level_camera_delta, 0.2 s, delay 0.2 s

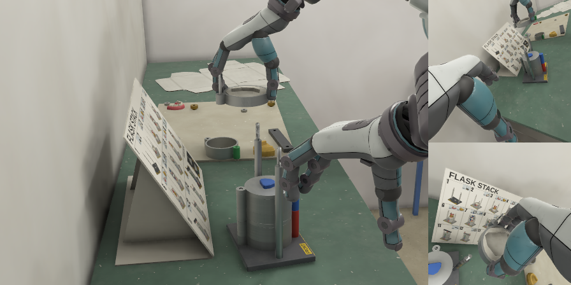R 52 326 1134, 1 100 1, -94 0 35, 83, tips 21 7 153, 31 111 155, 6 110 154. L 154 358 669, -3 97 22, 69 19 -70, 119, tips 22 14 152, 30 -130 154, 6 -130 154. Base. Camera 620, -1 36 93, 100 4 0

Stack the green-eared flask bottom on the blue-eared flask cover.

R527508405500503500485t503535496i499475499m500487499 L500500500500500500500 B500500500
